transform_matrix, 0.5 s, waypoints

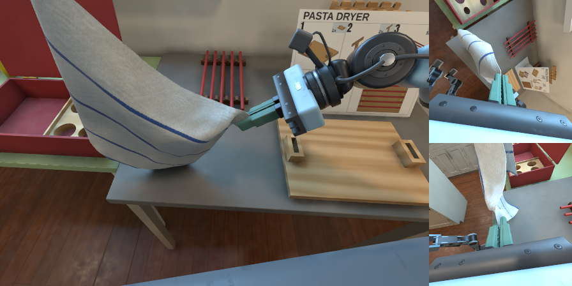R 446 -102 220, 11 82 -57, 99 -15 -2, 2. L 493 155 457, 34 -37 -86, 50 -71 50, 2. Base. Head -8 53. Camera 194 -10 503, 60 -8 -80, -14 -99 0
right matrix: 0.102 0.989 0.106 0.446 0.561 -0.145 0.815 -0.102 0.822 -0.023 -0.569 0.220; gripper: 0.002
left matrix: 0.796 0.498 0.343 0.493 0.602 -0.707 -0.370 0.155 0.058 0.502 -0.863 0.457; gripper: 0.002
base: 0.000 0.000 0.000
head: -0.138 0.924

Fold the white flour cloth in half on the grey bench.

right matrix: 0.157 0.984 0.087 0.373 0.810 -0.179 0.559 -0.146 0.565 -0.017 -0.825 0.304; gripper: 0.000
left matrix: 0.578 0.770 0.270 0.440 0.801 -0.471 -0.370 0.192 -0.158 0.430 -0.889 0.377; gripper: 0.000
head: -0.139 0.923
